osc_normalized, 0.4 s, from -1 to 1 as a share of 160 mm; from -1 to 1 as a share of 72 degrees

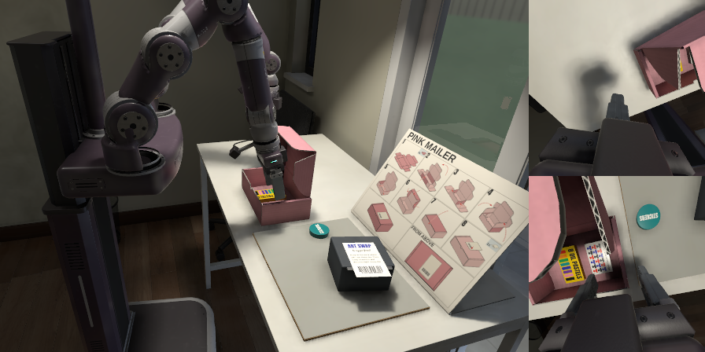R 408 -103 934, 22 2 -98, 12 -99 1, 74. L 427 198 998, 0 1 -100, -50 -86 0, 0. Base. Camera 225 -980 1433, 15 88 -46, 99 -15 4

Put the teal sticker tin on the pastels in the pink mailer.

[0.020, -0.331, 0.017, 0.002, 0.002, -0.040, -0.58, 0.004, -0.008, 0.000, 0.000, 0.000, 0.000, 1.00, 0.000, 0.000, 0.000]
